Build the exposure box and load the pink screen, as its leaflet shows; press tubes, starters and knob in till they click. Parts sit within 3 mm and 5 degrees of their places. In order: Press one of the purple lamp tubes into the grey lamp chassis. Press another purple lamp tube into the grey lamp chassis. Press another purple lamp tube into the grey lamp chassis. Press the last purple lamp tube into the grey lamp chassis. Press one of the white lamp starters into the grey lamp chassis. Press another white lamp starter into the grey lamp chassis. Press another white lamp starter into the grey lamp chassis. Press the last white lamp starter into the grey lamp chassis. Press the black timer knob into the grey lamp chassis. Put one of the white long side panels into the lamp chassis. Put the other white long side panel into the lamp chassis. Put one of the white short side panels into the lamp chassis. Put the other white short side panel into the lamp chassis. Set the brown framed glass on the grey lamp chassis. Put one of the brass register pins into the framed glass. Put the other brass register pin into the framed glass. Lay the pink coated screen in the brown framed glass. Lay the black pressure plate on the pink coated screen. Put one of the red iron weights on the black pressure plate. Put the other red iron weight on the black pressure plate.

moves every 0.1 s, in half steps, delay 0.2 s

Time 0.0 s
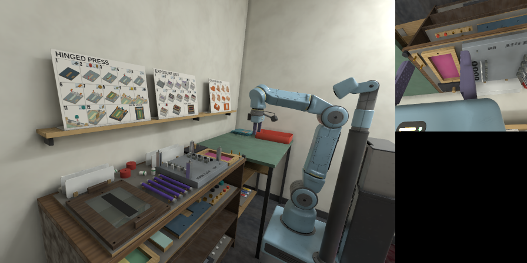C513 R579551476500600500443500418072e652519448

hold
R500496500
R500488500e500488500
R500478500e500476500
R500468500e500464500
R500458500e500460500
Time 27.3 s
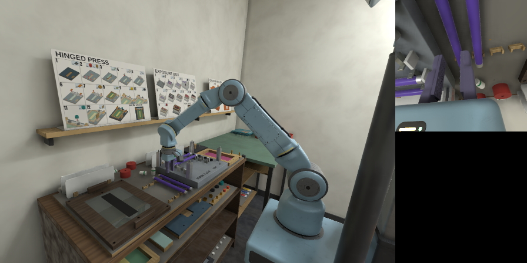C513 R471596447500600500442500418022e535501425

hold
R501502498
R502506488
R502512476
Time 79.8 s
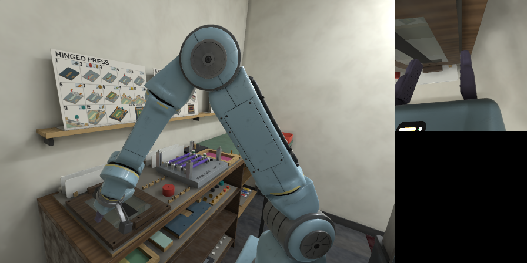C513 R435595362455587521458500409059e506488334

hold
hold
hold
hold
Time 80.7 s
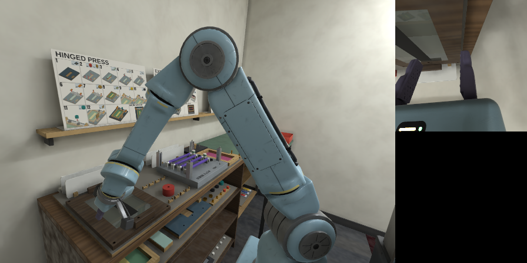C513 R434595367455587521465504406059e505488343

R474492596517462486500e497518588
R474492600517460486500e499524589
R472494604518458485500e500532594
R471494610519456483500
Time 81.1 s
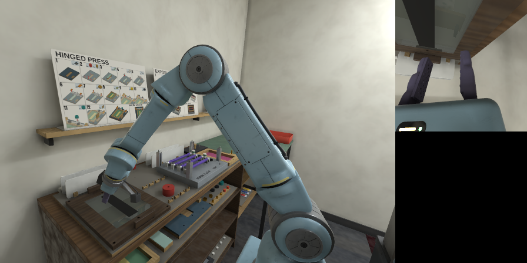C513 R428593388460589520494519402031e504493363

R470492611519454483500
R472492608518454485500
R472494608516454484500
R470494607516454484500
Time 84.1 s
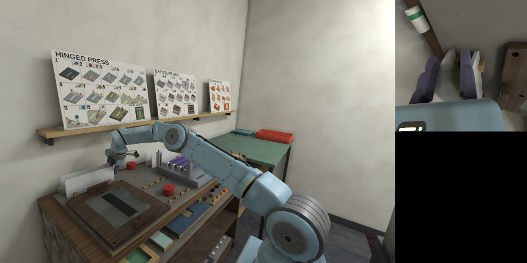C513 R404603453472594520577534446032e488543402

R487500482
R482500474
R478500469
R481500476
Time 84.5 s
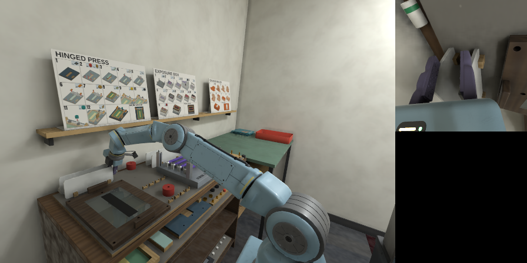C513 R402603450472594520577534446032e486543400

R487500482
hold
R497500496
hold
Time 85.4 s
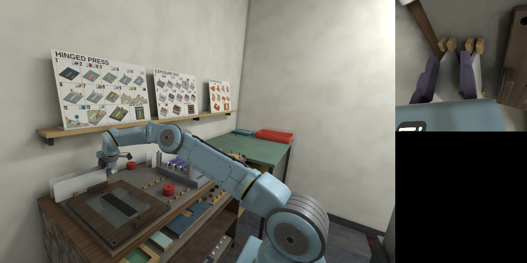C513 R399602445472594520577534446032e485542397

R512456500507488499500
R511456509513476498500
R508468523523458499500
R505476537533442498511
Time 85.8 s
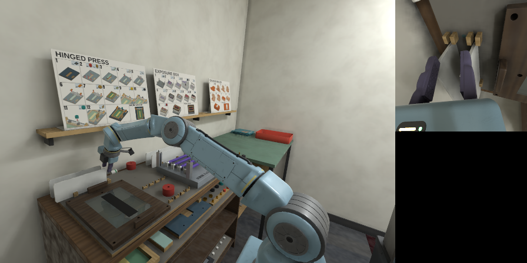C513 R402594445471593522580536453032e488534397

R503490543540434495500
R503500543543432492500
R505506544546434491500
R505514544549434491500
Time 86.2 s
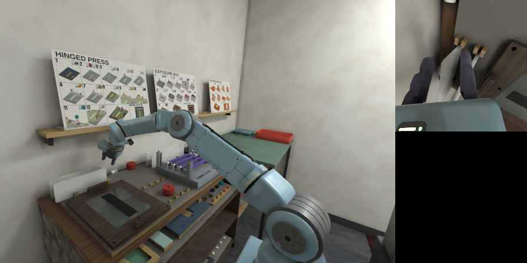C513 R403590453462587530592540502043e494531402

R506520542550438489500
R506520542553440486500
R503526540549448486500
R497532537541456488500
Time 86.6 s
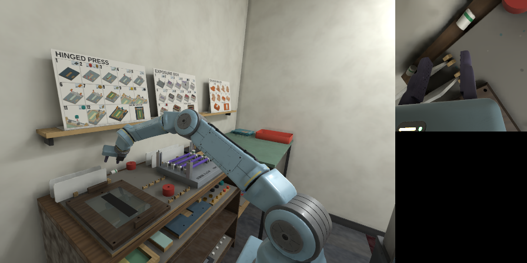C513 R404593462451577540579520557043e498531407

R493532528527470492500
R493524517514486496500
R494516506508494498500
R498508503
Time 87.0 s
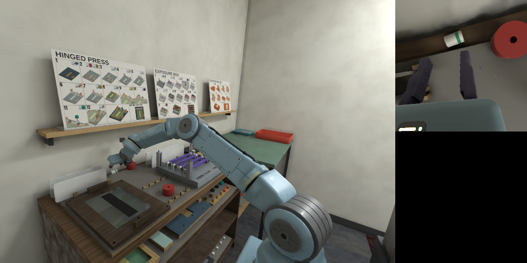C513 R403600469444570545560496580043e498537410

R499502502
hold
hold
hold
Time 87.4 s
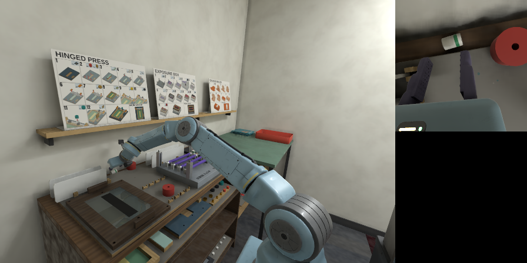C513 R402601470444569546559494581043e497538410

R495510504500496500500
R490520510500492500500
R483530518498492499500
R478532520500494500500
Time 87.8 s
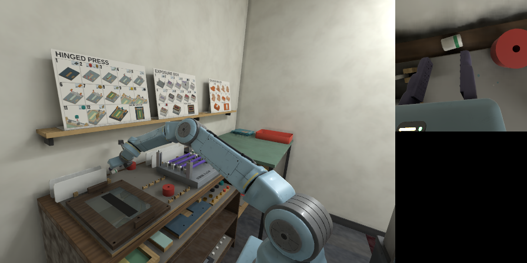C513 R401604471443569544556494582043e498542411

R479532518
R480524512
R485514506
R493508501
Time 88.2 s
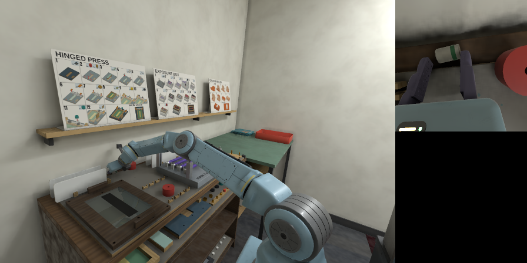C513 R397610475442569543554494584043e494555413

R497502501
hold
hold
R500498500500500500460
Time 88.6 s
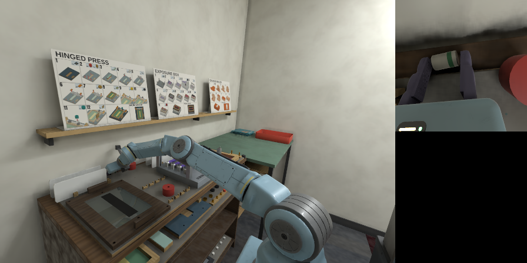C513 R396611475442569543554494584043e493558412

R500500500500500500460
R500500500500500500460
hold
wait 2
R500500500500500500461
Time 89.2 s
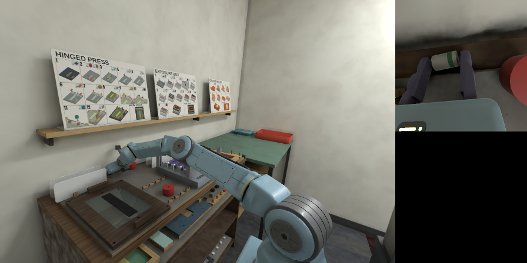C513 R396611475442569543554494584039e493558412

hold
hold
hold
hold
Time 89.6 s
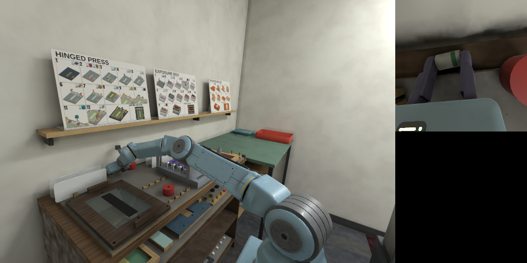C513 R396611475442569543554494584033e493558412

hold
R500490500
R503480499497500501500
R509466496491506504500
R518458492484516507500e523454508
R534456484472532514500
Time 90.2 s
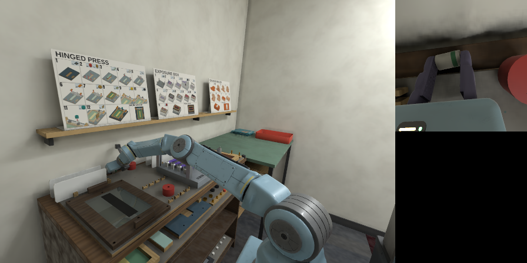C513 R396608475442569542555496584033e494554413

R548462479460544519500
R559464476452554521500
R563466473449558522500
R563468473449560522500
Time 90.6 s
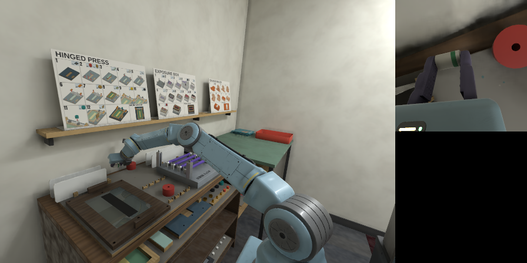C513 R404599471444573540573521564033e503537413

R563468473449562522500
R561470472450564520500
R562472475451564518500
R557480477451566518500
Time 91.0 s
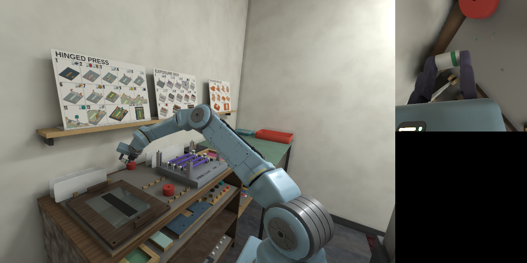C513 R419592466449578535585550512033e512521410

R553492479452566517500
R546504482456566514500
R544512486458566513500
R543516485458568513500
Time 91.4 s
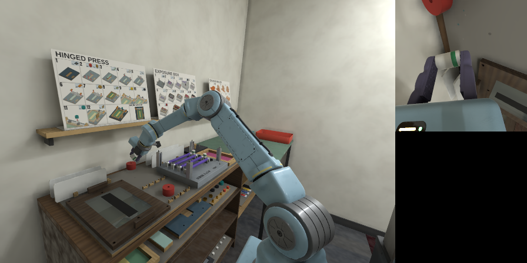C513 R431589461454584530569554452033e517512407

R544516486458568513500
R544514486459570512500
R544516488460570510500
R539518487461572508500
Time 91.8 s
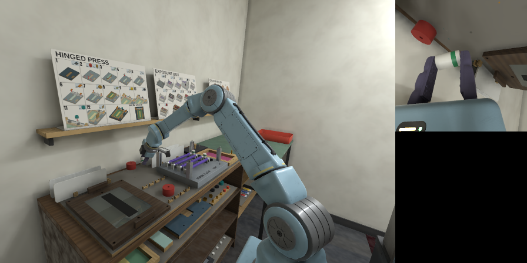C513 R441592458459588524526537411033e519507404

R535520490462572506500
R523526499465568506500
R510532508469562506500
R498532512479546504500
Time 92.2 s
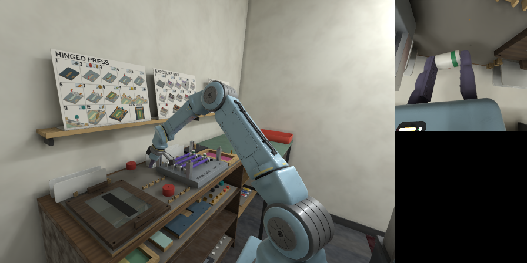C513 R449596455466592518472508404033e518506402

R491526511487528502500
R493514508493514501500
R498506503
R499500502500502500500
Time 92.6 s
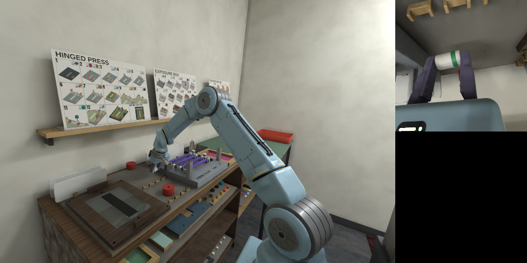C513 R449602458468594514445494417033e514511404

hold
hold
hold
R498510499
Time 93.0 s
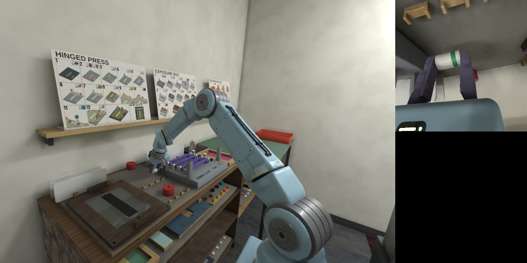C513 R448603458468594514443493418033e514511404

R498518499499500502500
R498526499496500503500
R498530499
R497524501
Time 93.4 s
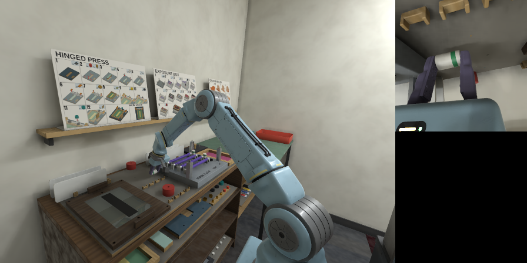C513 R448606458467594513443492418033e513513405

R500512500
R500504500
hold
R500504500
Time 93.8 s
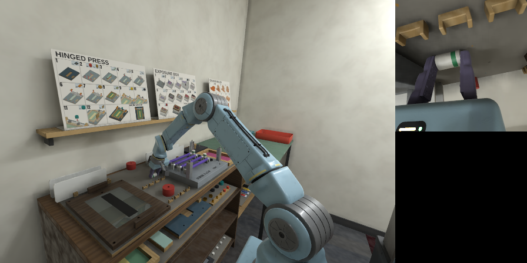C513 R448609458467594513443492418033e513515406

hold
R500504500497500501510
R500502500498500499508
R500500500500500500500
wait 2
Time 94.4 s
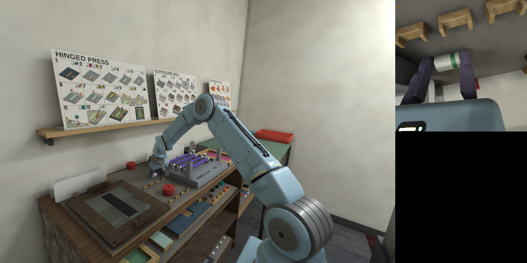C513 R448609458468594513443491418041e513515406

hold
hold
hold
hold
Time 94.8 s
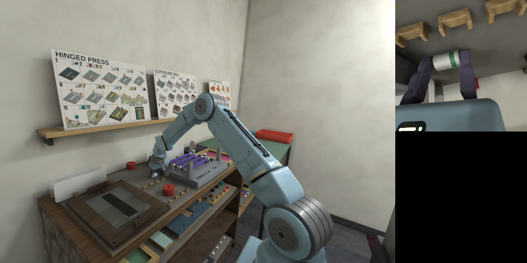C513 R448609458467594513443491418041e513515406

R500494500
R501486498501498498500
R503472495504496497500
R506462494508492493500
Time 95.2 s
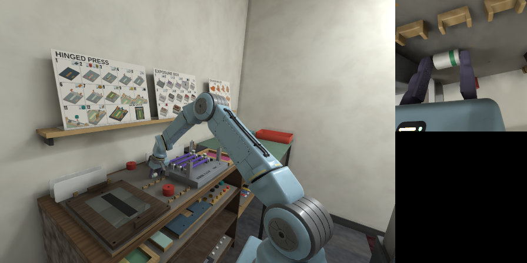C513 R448608458467594513444492418041e513514406

R509460491517480482500
R512466486524468470500
R510480490530460459500
R507494495533454452487
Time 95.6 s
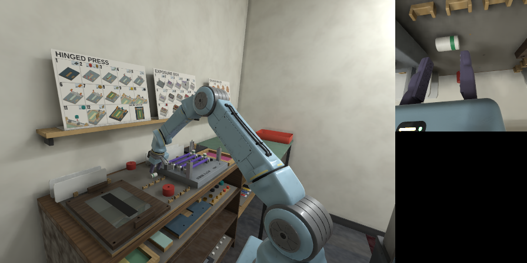C513 R450600456477595520456509410041e511508398

R501504498531452449500
R498504499528452445500
R497506501525454443500
R498506499521454438500
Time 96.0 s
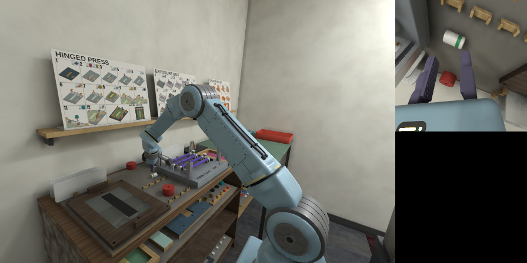C513 R451599455502592539498539408028e499509387

R498504499517456436500
R498504499515458435500
R496506500512460433500
R496508500508464431500
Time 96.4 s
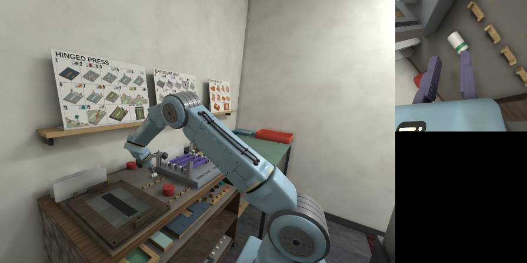C513 R451600455527579556547540421028e487517379

R496508500506468432500
R496510500503474437500
R496508500502482455500
R497506501501488473500
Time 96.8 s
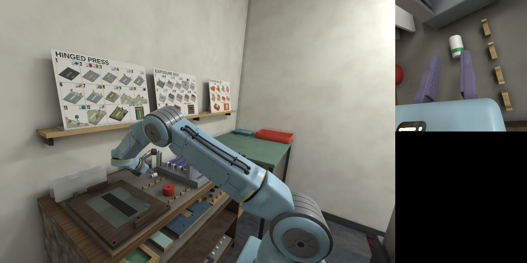C513 R450602455546557568578511438028e477530373

R500502500501494487500
R500502500501498494500
hold
hold
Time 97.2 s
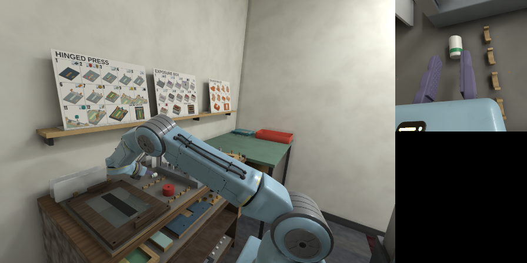C513 R449603455549550571582500443028e474534372

hold
R499508497
R502516497498502499500
R505522503
R511524513500502500500
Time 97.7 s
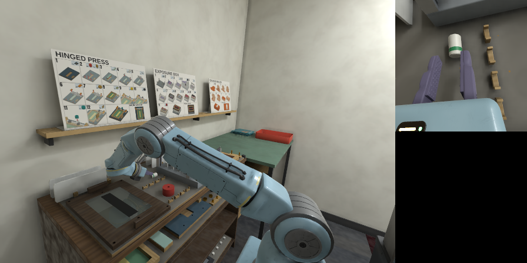C513 R449604455550550571582500442028e474535372

R513522518
R512516520
R507508516
R501504507
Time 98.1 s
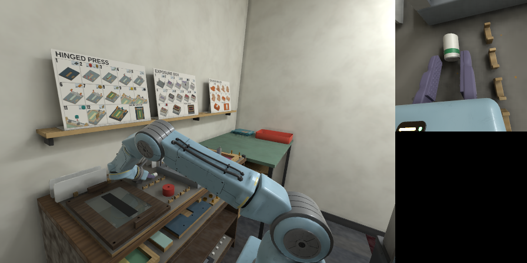C513 R452609458551550570581500442028e473538375

R498502503
hold
hold
R500500500500500500471
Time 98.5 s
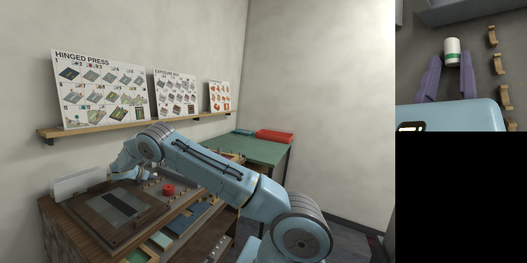C513 R452609459550550570581500442028e473539376

hold
hold
hold
hold
hold
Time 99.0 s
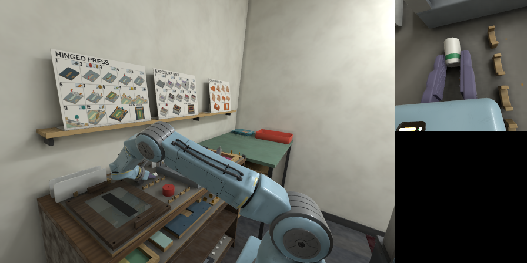C513 R452609459550550570581500442020e473539376

hold
hold
R500490500
R503478499501500503500
